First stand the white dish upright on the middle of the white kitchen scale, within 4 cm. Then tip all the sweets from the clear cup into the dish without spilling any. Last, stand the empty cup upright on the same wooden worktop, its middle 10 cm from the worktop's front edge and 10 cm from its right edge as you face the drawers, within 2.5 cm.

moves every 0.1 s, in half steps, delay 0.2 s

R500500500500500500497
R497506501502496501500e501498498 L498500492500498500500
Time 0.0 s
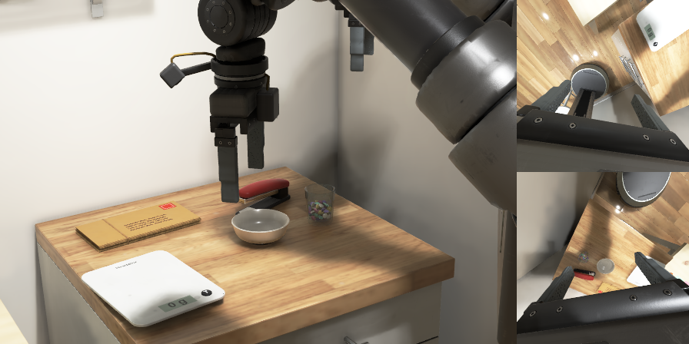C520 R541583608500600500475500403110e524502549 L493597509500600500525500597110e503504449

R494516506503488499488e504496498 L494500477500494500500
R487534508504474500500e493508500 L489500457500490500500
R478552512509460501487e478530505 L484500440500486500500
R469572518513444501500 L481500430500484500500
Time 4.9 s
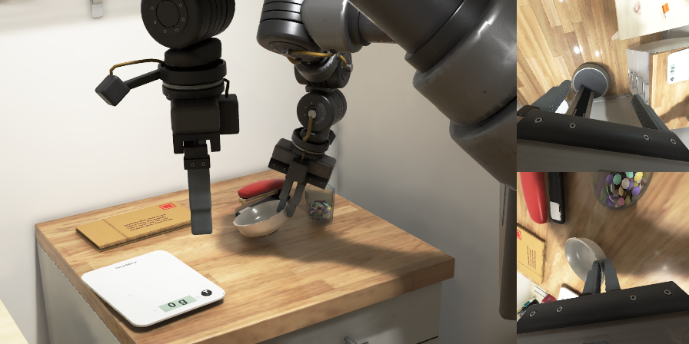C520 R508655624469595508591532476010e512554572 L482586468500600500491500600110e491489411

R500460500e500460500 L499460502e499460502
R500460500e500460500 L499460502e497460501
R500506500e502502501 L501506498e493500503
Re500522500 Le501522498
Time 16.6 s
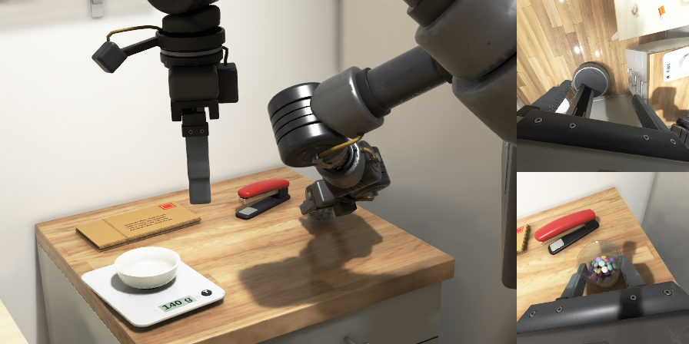C520 R525666649466560572590500543056e515591550 L482580468500600500491500600110e491483411

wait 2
R500484500501496498500
R500466500502492497500
R498448499503488495500
R493442496504484493500
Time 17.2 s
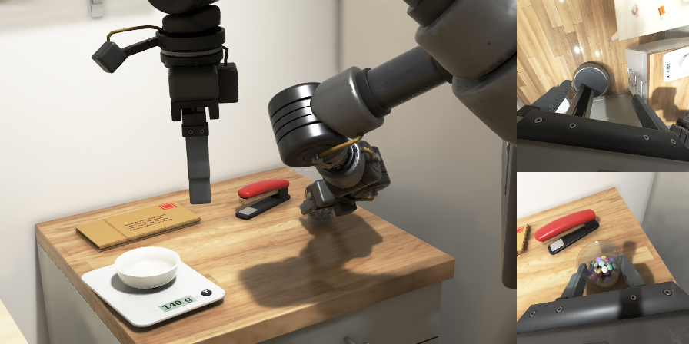C520 R525664649465560572590499544056e514590550 L482580468500600500491500600110e491483411

R476450485507476490500
R460464477510466485500
R449478469512458482500
R444484466512456482500
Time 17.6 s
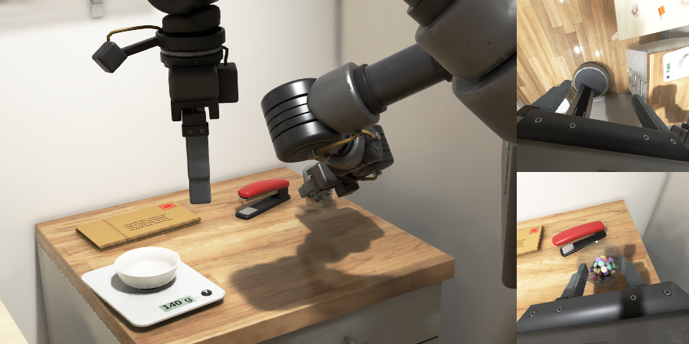C520 R522654647459560569583492556056e513589545 L482580468500600500491500600110e491483411

R438488463512454482500
R440492461513454480500
R440494461513454480500
R440496461512454482500
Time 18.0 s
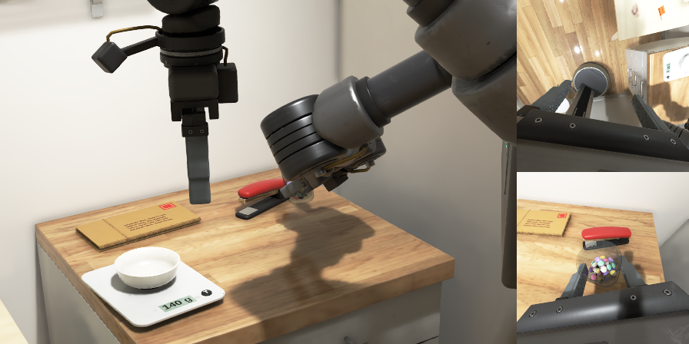C520 R510651641447561559560477577056e515595537 L482580468500600500491500600110e491483411

R438496463512454482500
R438498460512454482500
R438500460513454480500
R441500459513454480500
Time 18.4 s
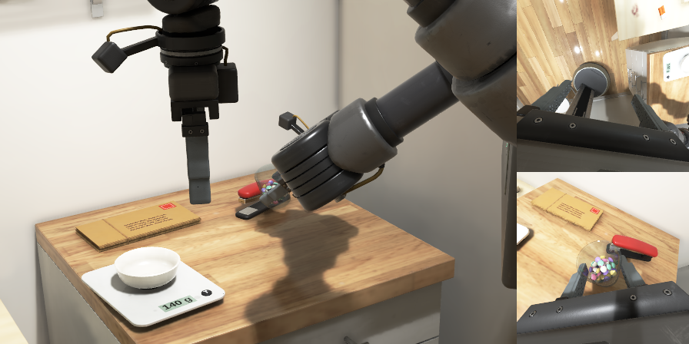C520 R498650633439564546529464588056e520604531 L482580468500600500491500600110e491483411

R441500459512454482500
R441500459512452482500
R442502460512454482500
R442502460512454482500
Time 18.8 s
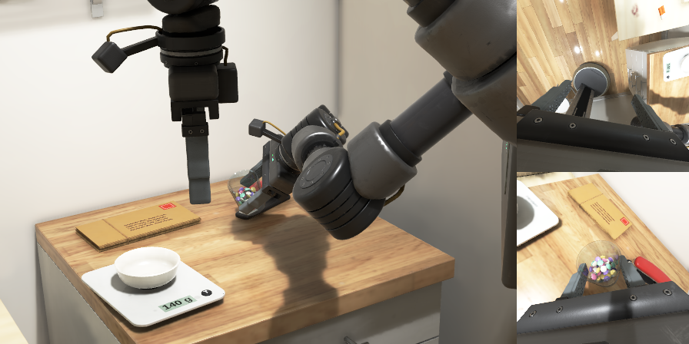C520 R486650624436570532495454589056e528613530 L482580468500600500491500600110e491483411

R442502460512454482500
R441502459512452482500
R442502460513454480500
R442500460512454482500
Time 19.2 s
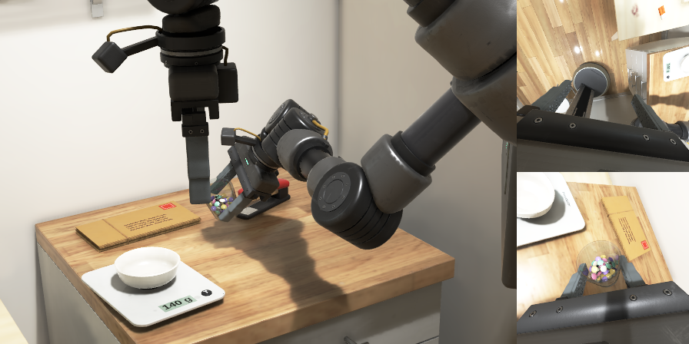C520 R474651616438576518461450577056e533617535 L482580468500600500491500600110e491483411

R445502460512454482500
R444500461512452482500
R446500462513454480500
R446500462512454482500
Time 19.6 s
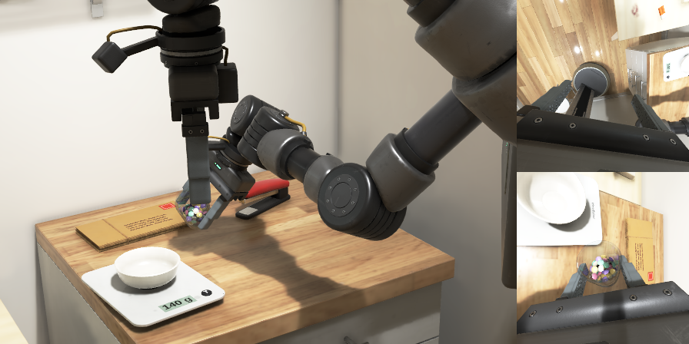C520 R463652608445584506432452556056e534617542 L482580468500600500491500600110e491483411

R446500462512454482500
R447500464512456482500
R454500468511462483500
R462500473509468487500
